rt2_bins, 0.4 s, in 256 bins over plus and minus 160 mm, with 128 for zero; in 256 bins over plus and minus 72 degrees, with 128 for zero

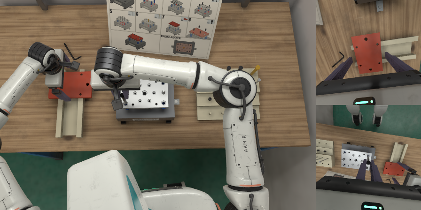R 443 33 241, 0 0 -100, 10 100 0, 15. L 573 255 64, 0 0 -100, -100 10 0, 128. Base. Camera 178 -46 1104, 25 -3 -97, -12 -99 1

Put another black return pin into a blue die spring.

0 127 128 120 128 128 128 233 128 128 128 128 128 128 0 128 128 128
